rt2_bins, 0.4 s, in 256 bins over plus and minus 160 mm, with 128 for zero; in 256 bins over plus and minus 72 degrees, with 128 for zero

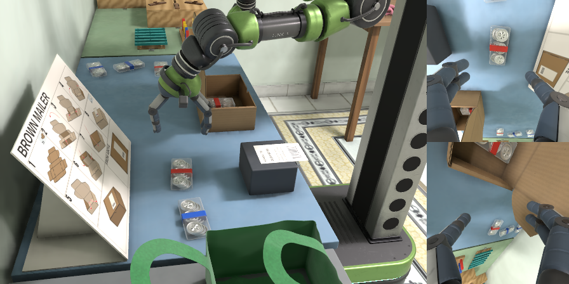R 509 -130 968, 52 -3 -85, 73 52 43, 90, tips 0 -54 146, 12 53 146, -12 53 147. L 674 335 944, -1 -11 -99, 100 -7 0, 90, tips 0 54 146, 12 -53 147, -12 -53 147. Base. Camera 722 1138 1416, -13 -83 -54, -99 14 2

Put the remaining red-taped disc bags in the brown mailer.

0 144 90 122 143 131 76 73 128 128 128 128 128 128 128 128 128 128 128 128 128 128 128 72 128 128 128 128 128 128 128 128 128 128 128 128
